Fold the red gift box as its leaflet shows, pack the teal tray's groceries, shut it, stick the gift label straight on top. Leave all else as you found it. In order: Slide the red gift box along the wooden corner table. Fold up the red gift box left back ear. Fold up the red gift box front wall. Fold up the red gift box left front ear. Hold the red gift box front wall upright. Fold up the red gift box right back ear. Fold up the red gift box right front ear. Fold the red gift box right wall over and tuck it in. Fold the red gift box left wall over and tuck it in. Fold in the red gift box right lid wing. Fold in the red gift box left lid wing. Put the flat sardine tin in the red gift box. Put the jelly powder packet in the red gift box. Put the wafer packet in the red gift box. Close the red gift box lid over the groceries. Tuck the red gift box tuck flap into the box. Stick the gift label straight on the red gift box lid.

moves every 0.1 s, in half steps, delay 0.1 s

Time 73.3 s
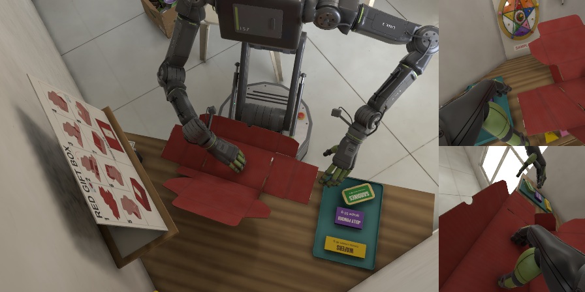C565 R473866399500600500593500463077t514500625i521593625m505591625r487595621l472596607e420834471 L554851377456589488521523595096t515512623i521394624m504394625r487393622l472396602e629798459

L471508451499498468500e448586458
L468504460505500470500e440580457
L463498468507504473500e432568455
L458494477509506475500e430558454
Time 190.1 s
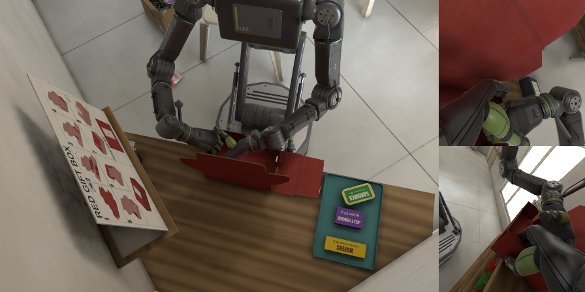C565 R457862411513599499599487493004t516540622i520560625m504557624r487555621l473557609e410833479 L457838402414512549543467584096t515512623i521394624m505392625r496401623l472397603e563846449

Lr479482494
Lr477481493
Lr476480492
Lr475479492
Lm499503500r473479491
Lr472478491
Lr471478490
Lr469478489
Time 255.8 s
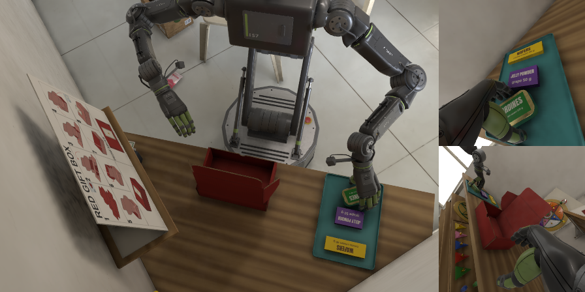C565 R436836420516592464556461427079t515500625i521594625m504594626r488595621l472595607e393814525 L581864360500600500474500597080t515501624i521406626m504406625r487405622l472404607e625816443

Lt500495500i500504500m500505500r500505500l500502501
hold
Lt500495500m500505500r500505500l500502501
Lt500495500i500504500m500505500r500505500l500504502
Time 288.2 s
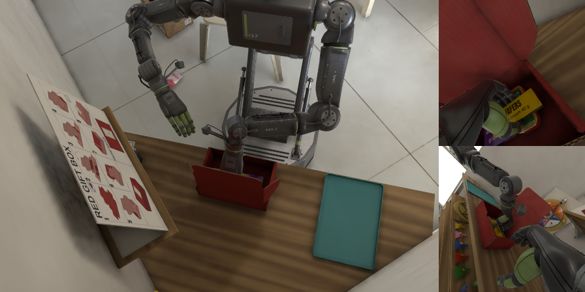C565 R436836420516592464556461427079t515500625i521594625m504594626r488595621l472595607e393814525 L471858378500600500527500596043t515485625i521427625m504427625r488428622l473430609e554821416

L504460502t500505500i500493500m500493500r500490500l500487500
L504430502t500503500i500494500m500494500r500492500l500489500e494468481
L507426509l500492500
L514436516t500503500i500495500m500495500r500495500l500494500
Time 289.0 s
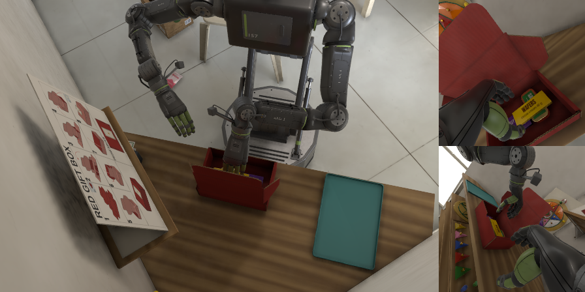C565 R436836421516592464556461427079t515500625i521594625m504594626r488595621l472595607e393814525 L479833384499600498538502593064t515493625i521414625m504413625r488413622l472411609e562813410

L544472517498536502500t500503500l500497499
L543478513500536502500
L541482510500538502500e566486499
L541482508498538502500e566488503
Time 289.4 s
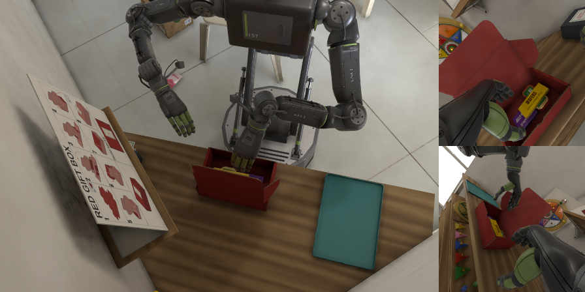C565 R436836420516592464556461427079t515500625i521594625m504594626r488595621l472595607e393814525 L488828387497600498562504578070t515495625i521411625m504411625r488411622l473411609e576812410

L544484505498536504500e563492509
L544486503498536504500
L544488499498536502500
L545488497498536502500
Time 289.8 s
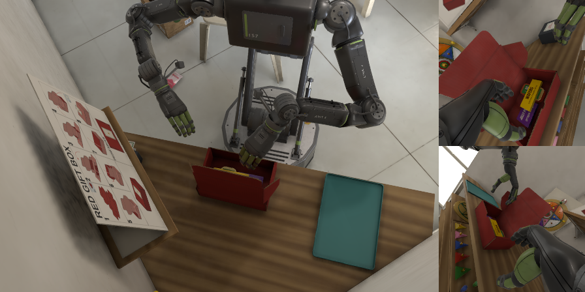C565 R436836420516592464556461427079t515500625i521594625m504594626r488595621l472595607e393814525 L497825387494600497581507558070t515496625i521411625m504411625r488411622l473411609e590810412

L545488495498536502500
L541490492498534502500
L527494495498522502500
hold
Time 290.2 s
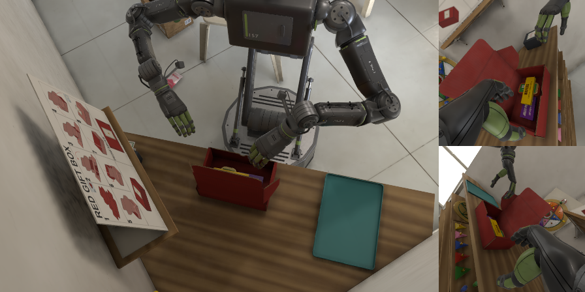C565 R436836420516592464556461427079t515500625i521594625m504594626r488595621l472595607e393814525 L505824385492600496592509538070t515496625i521411625m504411625r488411622l473411609e598808415

hold
hold
hold
hold
hold
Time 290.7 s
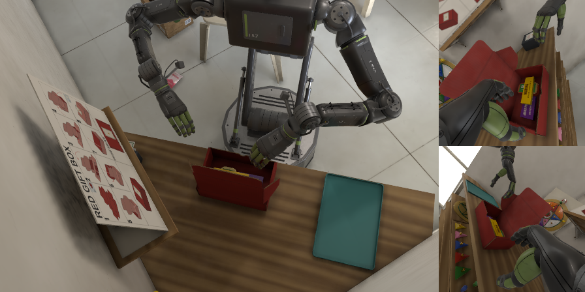C565 R436836420516592464556461427079t515500625i521594625m504594626r488595621l472595607e393814525 L505824385492600496592509538070t515496625i521411625m504411625r488411622l473411609e599808415

hold
L502500502 B501497500
B502487500
B503474500
B505462501
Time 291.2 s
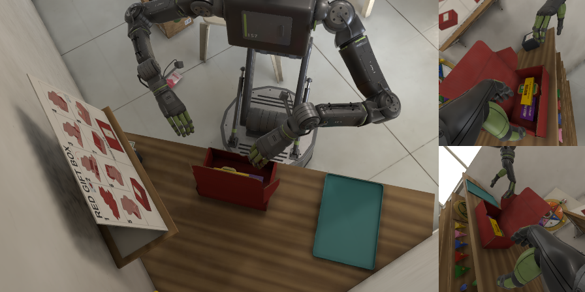C565 R432835421515592464556462427079t515500625i521594625m504594626r488595621l472595607e387814526 L502824386491600496592509538070t515496625i521411625m504411625r488411622l473411609e593808415

B506453500
B507448500
B507448500
B506453501
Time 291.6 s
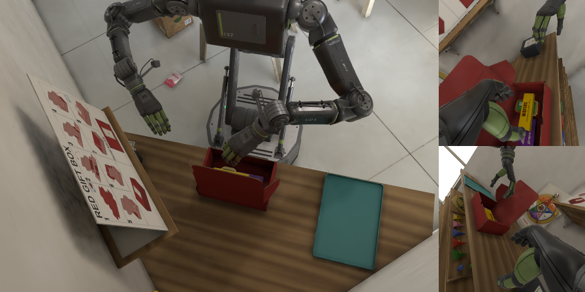C565 R408836424516592464556461427079t515500625i521594625m504594626r488595621l472595607e366814528 L477824389492600496592508538070t515496625i521411625m504411625r488411622l473411609e572808418

B505461501
B504472500
B502485500
hold
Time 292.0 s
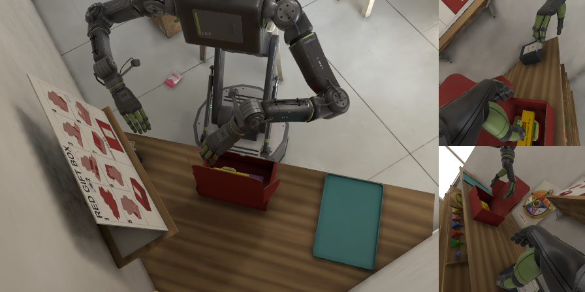C565 R395836425516592464556461427079t515500625i521594625m504594626r488595621l472595607e353814529 L464824390493600496592508538070t515496625i521411625m504410625r488411622l473411609e559808420

hold
hold
hold
hold
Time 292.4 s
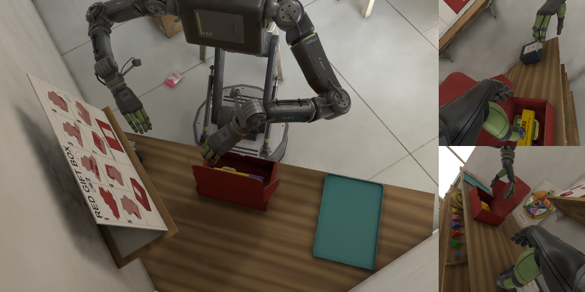C565 R397835425516592464556461427079t515500625i521594625m504594626r488595621l472595607e353814530 L466824390492600496592509538070t515496625i521411625m504410625r488411622l473411609e559808420

hold
hold
hold
hold
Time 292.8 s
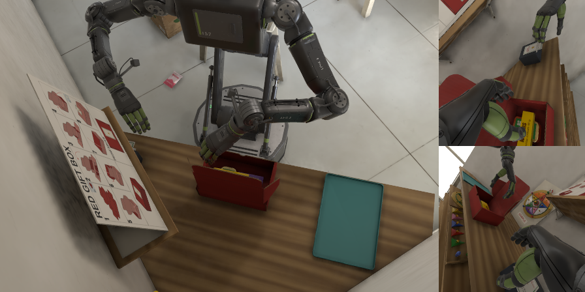C565 R396836425516592464556461427079t515500625i521594625m504594626r488595621l472595607e353814530 L465824390492600496592509538070t515496625i521411625m504410625r488411622l473411609e559808420

R537474490496504496500t500504500i500495500m500495500r500495500l500496502 L547490493495504506500t500505500i500495500m500495500r500494500l499494498
R571450477493506489500 L586482485493508511500
R587442473489508487500i500498500m500499500e522552440 L604480483491508513500
R585446473487510489500t500518500i500491501m500496500e535564433 L603480481491508513500
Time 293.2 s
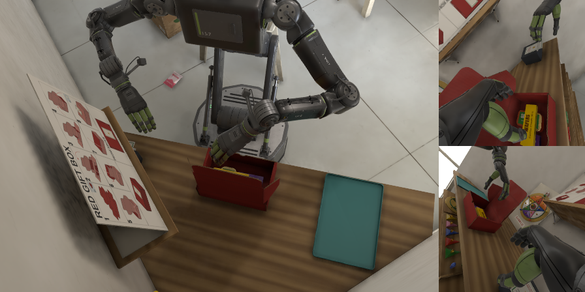C565 R408828421520589459551455427072t515503625i521590625m504590626r488590621l472592608e355820521 L479821387485599492593516534079t515500625i521406625m504406625r488405622l472405607e573806428

R582448470487510489500t500507500i500496500m500498499e544564426 L597480480493508513500
R578452468487510489500t501515499i500491500m500494499e555562419 L593480478493508513500
R576454466485510488500t500491500i500504500m500501500e567562417 L591480477491508511500
R576458464485512488500i500505500 L591480479491510511500
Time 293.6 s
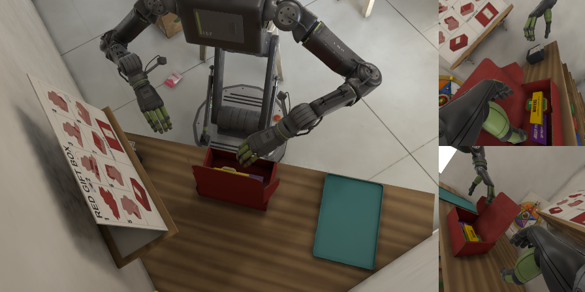C565 R425817413523583449541444428054t516515624i521583626m504586625r488590621l472591608e367834504 L500817382475596487592528527080t515501625i521406625m504406625r488405622l472405607e588801440

R578458462483512488500 L591478479493510513500
R579460458483512488500 L593478480493508513500
R577464456483514490500m500501500 L591480479491508511500
R575466456481514490500 L589480479491510511500
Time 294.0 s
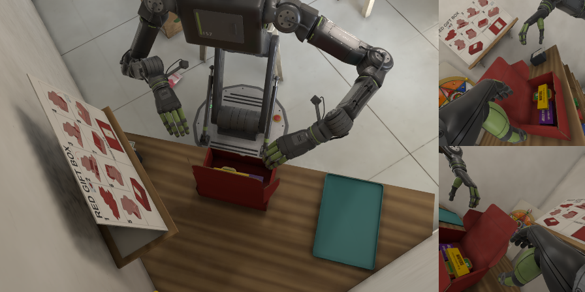C565 R443809403524574437529432432069t515505625i521589626m504589625r488590621l472591608e387844487 L520813376465592483590538519080t515501625i521406625m504406625r488405622l472405607e595796449

R575468454479516490500e599522456 L589478479491510513500
R575472452479518490500e577506458 L582480481491508511500
R576478448475520491500e559496458 L549486489495504506500
R572482445473520493500e555492459
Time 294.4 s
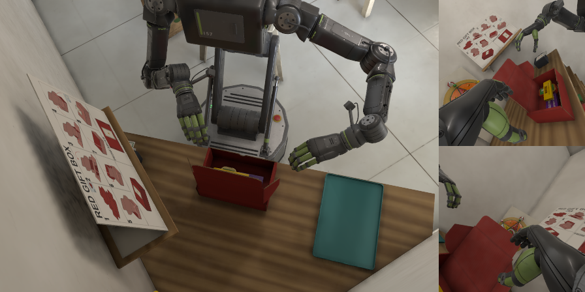C565 R460802390520561423515421441070t515505625i521589626m504589625r488590621l472591608e404846477 L536809372456588480588547512080t515501625i521406625m504406625r488405622l472405607e596795451

R558482442476518495500e547486457
R543480440480514496500e535476451
R520480440488508499500e517472454 L498498502
R498482441 L500498502
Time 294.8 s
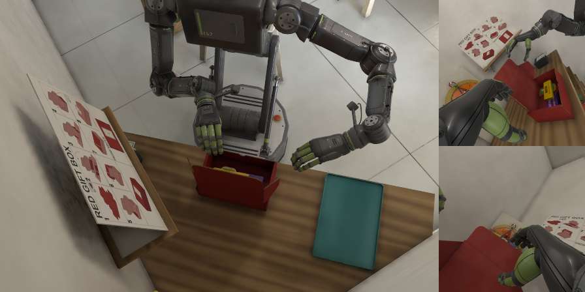C565 R470799377513549414508413452070t515504625i521589626m504589625r488590621l472591608e412841467 L536809372456588480588546512080t515501625i521406625m504406625r488405622l472405607e596795451

R487486450
R488494463
R491508475
R494518485
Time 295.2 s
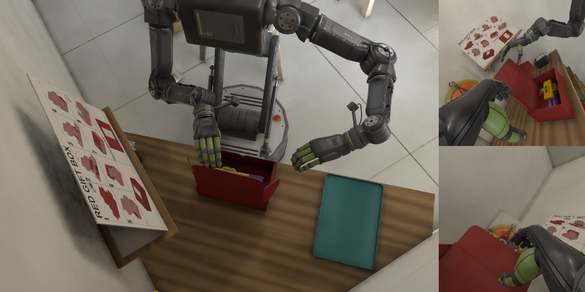C565 R468798367513549414508413452070t515504625i521589626m504589625r488590621l472591608e412838463 L536809372456588480588546512080t515501625i521406625m504406625r488405622l472405607e596795451

R496526498
R499526510
R506524535
R512526558i500495500e504528539
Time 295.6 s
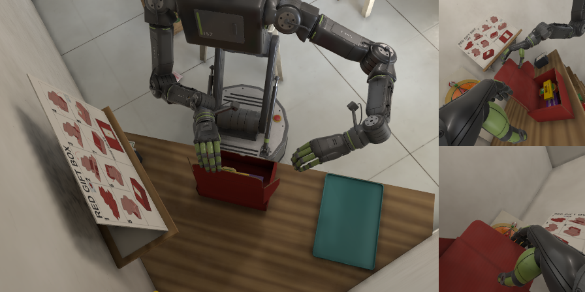C565 R469802369513548413507412453074t515504625i521595625m504592625r488590621l472591608e412841467 L536809372456588480588546512080t515501625i521406625m504406625r488405622l472405607e596795451

R515530566i500492501m500497500e505530545
R515534564i500489501m500495500e507530547
R514538554i500487501e507528547
R511534545i500488501m500499500e508522543
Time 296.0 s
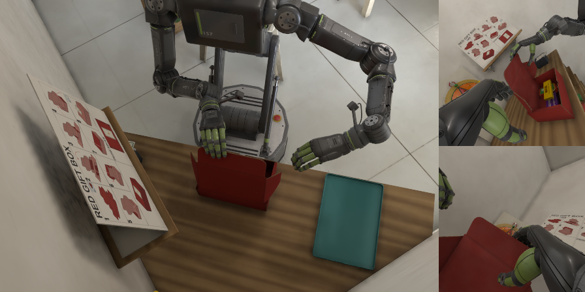C565 R472808382513548413507412453072t515504625i521594625m504589625r488590621l472592608e414847477 L536809372456588480588546512080t515501625i521406625m504406625r488405622l472405607e596796451

R505524529i500488501m500501500e505514529
Ri500489501e501506510
R500504504i500490501
hold
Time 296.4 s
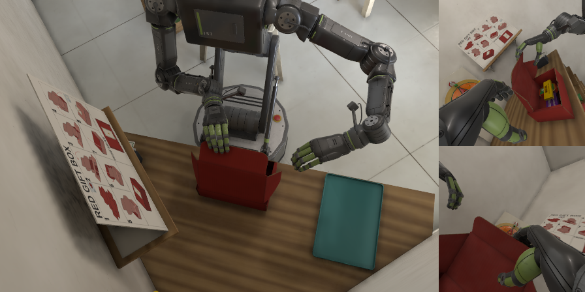C565 R473810386513548413507412452070t515504625i521590625m504589625r488590621l472591608e414849480 L536809372456588480588546512080t515501625i521406625m504406625r488405622l472405607e596796451

hold
hold
Ri500491500 L498496504
L496496504
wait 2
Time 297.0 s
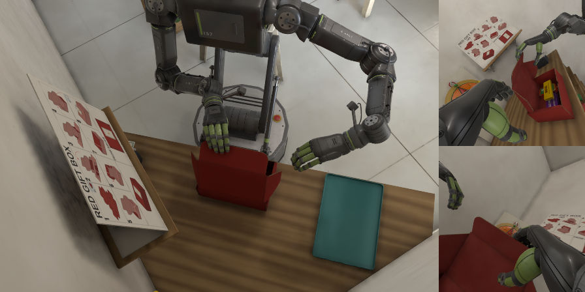C565 R473810386513548413507412452069t515504625i521588625m504589625r488590621l472591608e414849480 L536809372456588480588546512080t515501625i521406625m504406625r488405622l472405607e596796451

hold
R503520514
R505538527i500493501
R505548529
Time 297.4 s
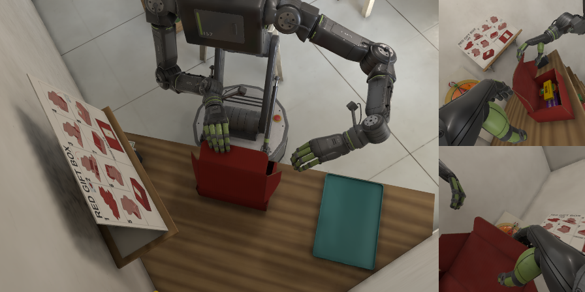C565 R474814388513548413507412452070t515504625i521589625m504589625r488590621l472591608e415851484 L536809372456588480588546512080t515501625i521406625m504406625r488405622l472405607e596796451

R504552523
R503554512e498510536
R500556504i500492500e497508528
R497554494e500506522
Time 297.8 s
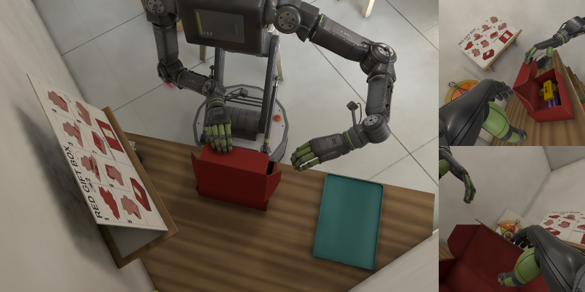C565 R475824391513548413507412453070t515504625i521588626m504591625r488590621l472591608e415853492 L536809372456588480588546512080t515501625i521406625m504406625r488405622l472405607e596795451

R493550487m500498500e503504514
R495532491i500497500m500496500
R496510498i500504500m500494500r500497500
R498472502i500507500r500496500
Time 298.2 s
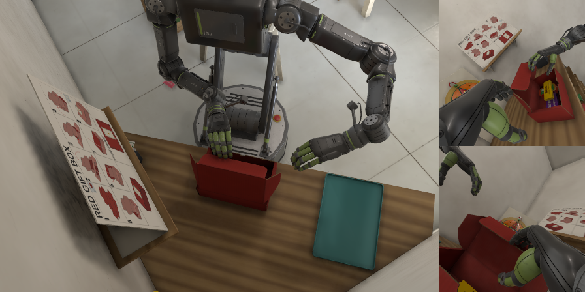C565 R474830389513548413508412452068t515504625i521583626m504592625r488592621l472591608e415854494 L536809372456588480588546512080t515501625i521406625m504406625r488405622l472405607e596795451

R498440502m500494500
R495426489r500499500
R488426477t500495500i500506500m500502500r500506500l500504498e489476434
R480438478502494502500m500505500e466472438
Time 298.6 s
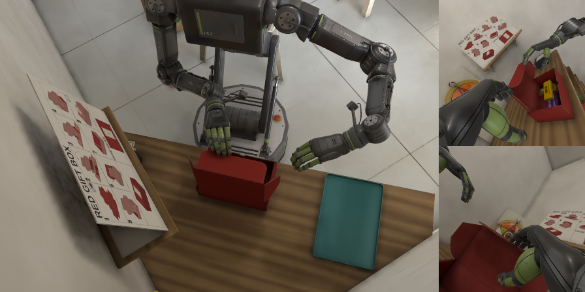C565 R473816386513549414508413452070t515504625i521590626m504588625r488590621l472592608e414850484 L536809372456588480588546512080t515501625i521406625m504406625r488405622l472405607e596795451

R471454489506486505500m500506500
R460466500509476509500
R451472507511470513500m500502500 L492496501498500502500
R447476510512468515500 L465496486493498511500
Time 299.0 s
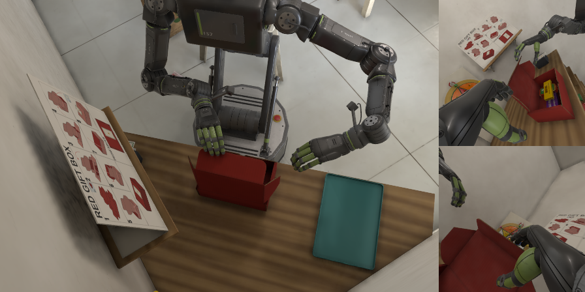C565 R466809385522555420522417449079t515499625i521594626m504594625r488595621l472595606e395841474 L535809371456587480588547511080t515501625i521406625m504406625r488405622l472405607e596796451

R443478508512468515500 L437498469488496521500
R437484503508470515500 L426500460485494525500
R434488501507472513500 L424500458485494527500
R440492496503476512500 L424500460485494527500
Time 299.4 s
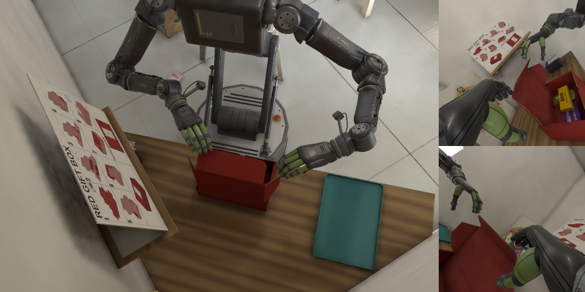C565 R453807386532564430542424451080t515499625i521594626m504594625r488595621l472595606e368821473 L520809363443576470578562509080t515501625i521406625m504406625r488405622l472405607e589807445

R447494486501480512500 L429498464485494525500
R462500478501482510500 L458498479490496515500
R473506473501486506500
R485516468500492504500
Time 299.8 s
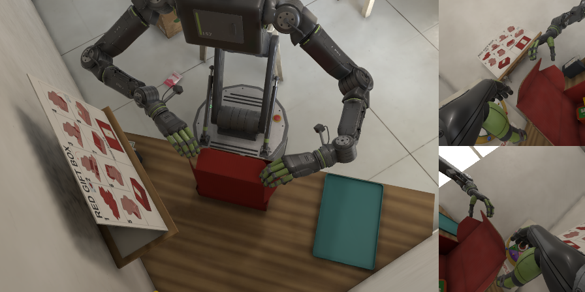C565 R444807381536567435554428457080t515499625i521594626m504594625r488595621l472595606e358803473 L510809357435567464570571507080t515501625i521406625m504406625r488405622l472405607e582814441

R493520467500494504500
R498514480
hold
R500500504
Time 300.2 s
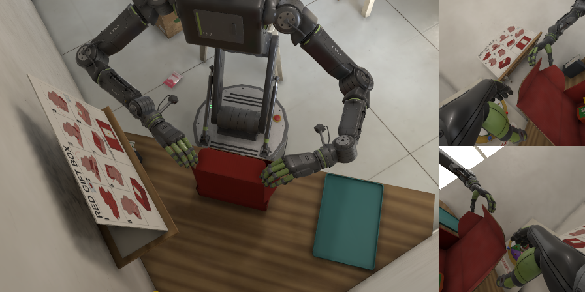C565 R443810376537567436557429458080t515499625i521594626m504594625r488595621l472595606e358799470 L510809357435567464570571507080t515501625i521406625m504406625r488405622l472405607e582814442

hold
L498496504
hold
hold
R500500504
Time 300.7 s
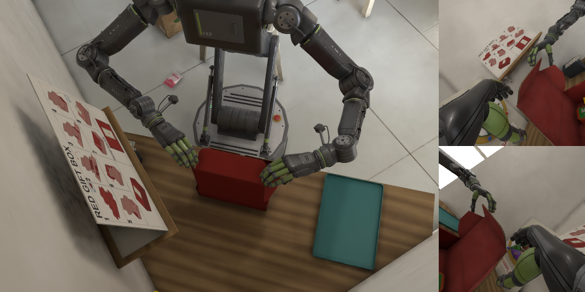C565 R443810376537567436557429458080t515499625i521594626m504594625r488595621l472595606e358800470 L510809357435567464570571507080t515501625i521406625m504406625r488405622l472405607e582814442

hold
hold
R498496504
hold
R502504498 L490504503e500498498
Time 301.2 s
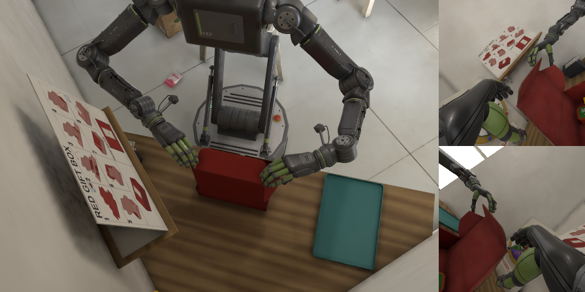C565 R443810377537567436557429458080t515499625i521594626m504594625r488595621l472595606e358800471 L510808357435567464570571507080t515501625i521406625m504406625r488405622l472405607e582814442

R513518489 L475518505
R523520488500500498500 L469520511
R530510497 L468512519
R537504512 L469506529
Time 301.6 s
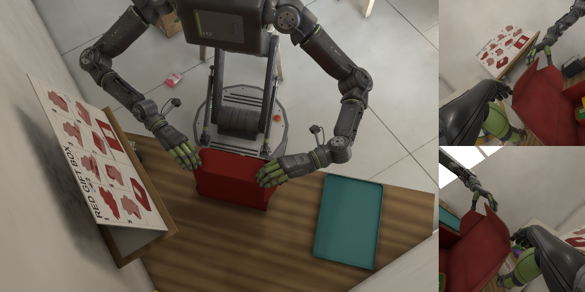C565 R447814374537567436556429458080t515499625i521594626m504594625r488595621l472595606e362805468 L505812359435567464570571507080t515501625i521406625m504406625r488405622l472405607e581815442

R544502523 L468506539
R544508525 L470510541
R536516520498500500500t501501500 L478516536
R526524525492500501500 L490524535492500503500t502499500
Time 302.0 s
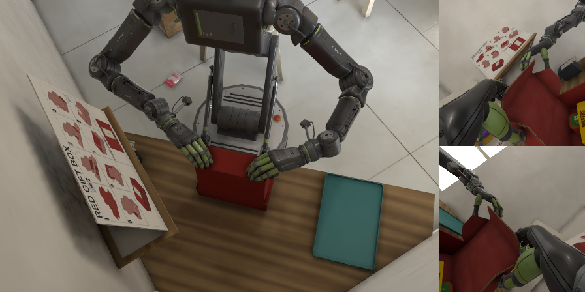C565 R456816378537567436556429458081t514498625i521594626m504594625r488595621l472595606e368814467 L499814366435567463570571507081t513501624i521406625m504406625r488405622l472405607e583817446

R518532540479500506500i500501500m500499500r500497500l500497502 L499532544479502506500
R512530541479502506500t501507501i500497500m500498500r500495500l500496502 L504528541479502506500t503499500
R506516523488502503500 L502514522490500503500
Ri500495500m500498500r500497500
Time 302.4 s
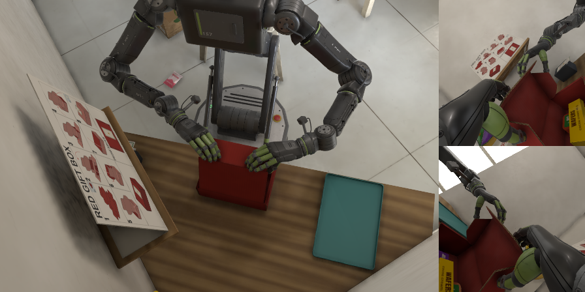C565 R460821385535560428558426466079t514500625i521595626m504593625r488591621l472593608e371825474 L500820373433560456567574498082t514502624i521404625m504406625r488405622l472405607e584824455

R498500500m500498500r500498500l500498501 Li501502500
Lt502498501i501503501
Rr500498500
Rt500503500m500499500l500499500 Lt502498500i500503501
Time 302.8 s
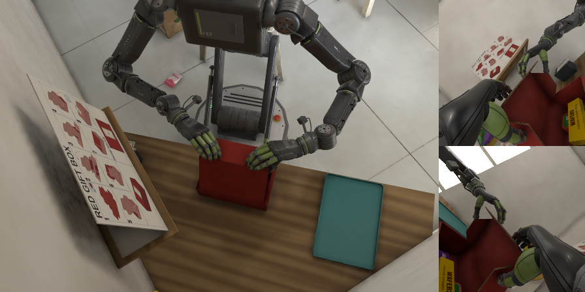C565 R460821385535559427558426467075t515502625i521594625m504591625r488589621l472590609e371825474 L500820373433560456567574498081t515502624i521405625m504406625r488405622l472405607e584824455

Rt500501500i501497501
R498500504t500500499i501498501m500501500 L498502504498500500500t502498500
R502516516490498503500t500499500m500501500 L500516518488500503500i500503500e495518524
R509534533477498506500i500498500 L504532535479500506500
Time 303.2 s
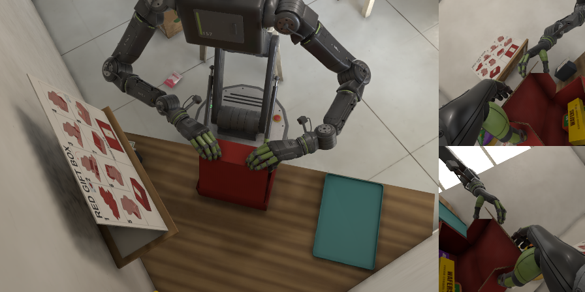C565 R460821385534559427558426468076t514501625i521595626m504591625r488588621l473586610e372827476 L500820373433559455567574497081t515501624i521405625m504406625r488405622l472405607e583825457

R508544541481500506500 L512542539481500504500
R502548538492502503500t501500500 L514546536t501498501i500503501
R494548536 L521546530498500500500i500504501
R484542535t501501500l499503499 L526544525
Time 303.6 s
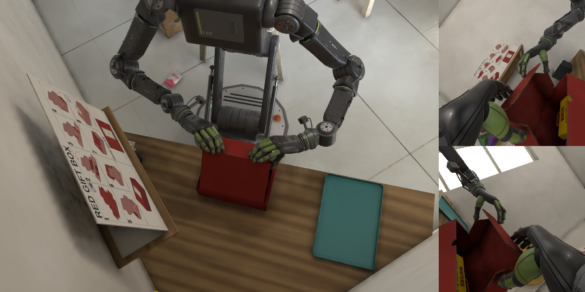C565 R461830393533551421561424476080t513500625i521596625m504594625r488588621l473586610e375837488 L503829381431551449564576489081t516501625i521404625m503405625r488405622l472405607e581832469

R471500523i500499500m500498500l500501500 L518528516m501501500
R463454510t500499500i500502500m500501500r500501500 Lt500497500i499503500m501502500r500506500l500504502
R474434501506502501500t500496500i500505500m500506500r500509500l500509497 Lt500494500i499505500m500503500
R488438499514504501500r500511500l499509497
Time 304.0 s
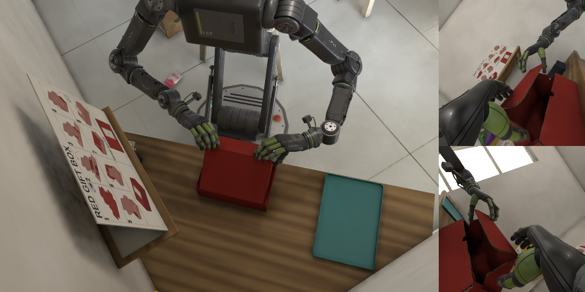C565 R455827397533552421561425475080t514500625i521596625m504593625r488588621l473587610e369832490 L506833384431551449564576489080t516499625i521404625m504405625r488408622l472407608e581834472

R500450500522510502500t501497500l499509497e485462454 Li500504501
R504462498530514503500r500504500l499506498 Lt500498500
R504470496532514501500t501499500i500499500
R504476498534516502500 Lt500501500
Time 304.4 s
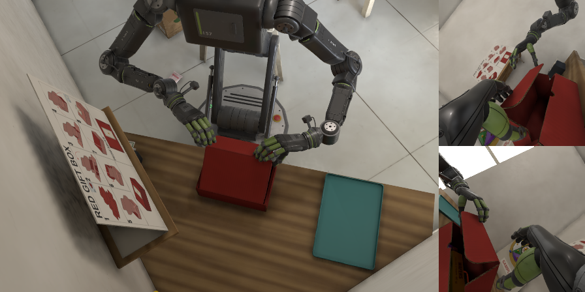C565 R455818397526566430559432457088t515496625i521599625m504598625r488599621l472597606e367824479 L506833384431551449564576489076t515496625i522404625m504405625r488411622l472409608e581833472

R502480500534516502500 Lt500502500i499503500m500501500
R502480500534516502500 Lt501502500i499502500
R500480500532518501500 Lt501502500
R500482502530520501500 Lt501502500
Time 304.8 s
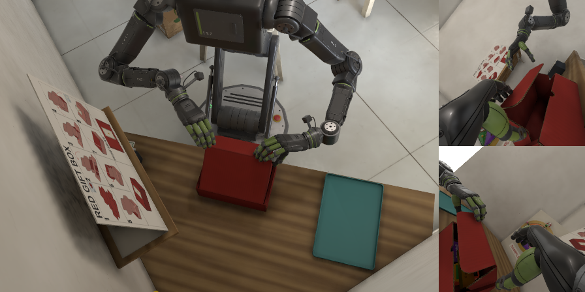C565 R456815397517583446553446434088t515495624i521598625m504598625r488599621l472598605e372819467 L506833384431551450564576489079t515498625i521404625m504405625r488411622l472409608e581833472

R503480508526524499500 Lt501502500
R510476515519528496500 Li500502501
R537476516511530493500 Lt501500500
R563478511503530490500 Lt501497501i500505501
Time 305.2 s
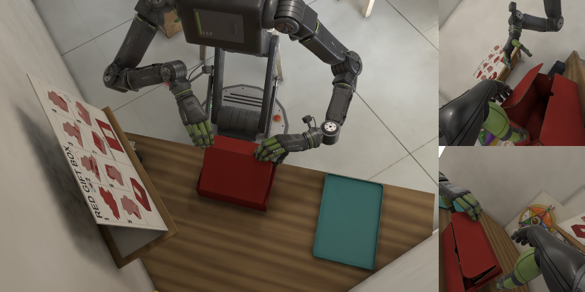C565 R457811399511590459538458417088t515495624i521598625m504598625r488599621l472598605e382816456 L506833384431551450564576489081t515500625i521403625m504405625r488411622l472409608e581833472

R582482505499528490500e602498444 Lt501494501i499506501m500502501
R586486501495524489500e602494452
R556492500495514493500 Lm500503500
R518496502 Lt501498500i499507501m500504500
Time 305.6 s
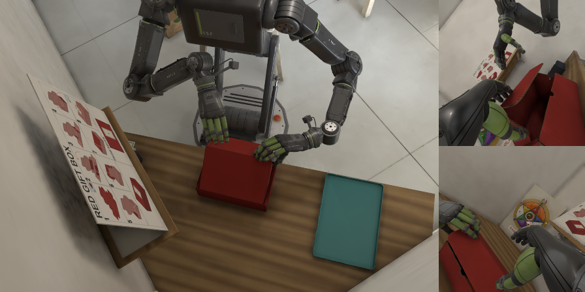C565 R475807399509589456518455413088t515495625i521598625m504598625r488599621l472598605e401816447 L506834384430551450564576489078t516497625i521403625m504405625r488411622l472409608e581834472

R498498502
R496498502500500500500
Lm500502500
R502500500502500500500i500499500r500499500 Lt500497500i500505500
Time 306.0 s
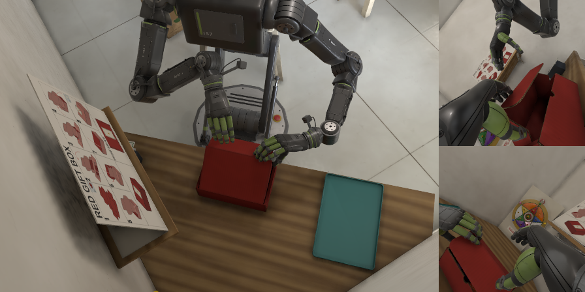C565 R475807399509589455517454413088t515495625i521598625m504598625r488599621l472598605e402816447 L506833384431551450564576489076t516497625i521405626m503407625r488411622l472409608e581834472

R507512489514500503500t500501500m500499500
R517526476526502505500 Lt500498500i500504500
R523536470532504505500e536484484
R523542470534502506500e526470481 Lt501500500i500503501m500501500
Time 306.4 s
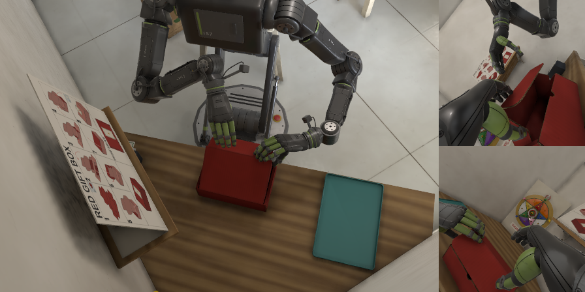C565 R478812396506594467517467407086t515496625i521597625m504597625r488598621l472598605e407814444 L506833384431551450564576489076t516496625i522405625m503406625r488411622l472409608e581834472

R517548474530502505500e516470484 Lt501502500i499502501
R512554479524502505500e505476486 Lt500503500m501500500
R505556486514502501500e498496498 Li499502500
R499556494r500498500e493516509 Lt500501500i499504500m500501500
